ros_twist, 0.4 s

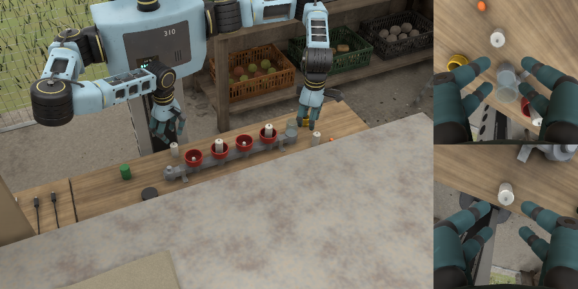R 240 -31 891, 0 0 -100, 42 -91 0, 35, tips 19 -26 131, 19 26 131, -19 25 131, -19 -25 131. L 379 388 912, 0 0 -100, 69 -72 1, 35, tips 19 26 131, 19 -25 131, -19 -25 131, -19 25 131. Base. Camera 1195 -212 1783, -67 24 -70, 36 93 -3

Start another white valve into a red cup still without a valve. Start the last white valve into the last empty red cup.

right_twist: {linear: {x: -0.001, y: 0.000, z: -0.015}, angular: {x: 0.00, y: 0.00, z: 0.00}}
right_gripper: {position: 0.035}
right_thumb: {thumb_x: 0.000, thumb_y: 0.000, thumb_z: 0.000}
right_index: {index_x: 0.000, index_y: 0.000, index_z: 0.000}
right_middle: {middle_x: 0.000, middle_y: 0.000, middle_z: 0.000}
right_ring: {ring_x: 0.000, ring_y: 0.000, ring_z: 0.000}
left_twist: {linear: {x: 0.000, y: 0.010, z: -0.020}, angular: {x: 0.00, y: 0.00, z: 0.00}}
left_gripper: {position: 0.036}
left_thumb: {thumb_x: 0.000, thumb_y: 0.000, thumb_z: 0.000}
left_index: {index_x: 0.000, index_y: 0.000, index_z: 0.000}
left_middle: {middle_x: 0.000, middle_y: 0.000, middle_z: 0.000}
left_ring: {ring_x: 0.000, ring_y: 0.000, ring_z: 0.000}
cmd_vel: {linear: {x: 0.000, y: -0.001}, angular: {z: 0.000}}
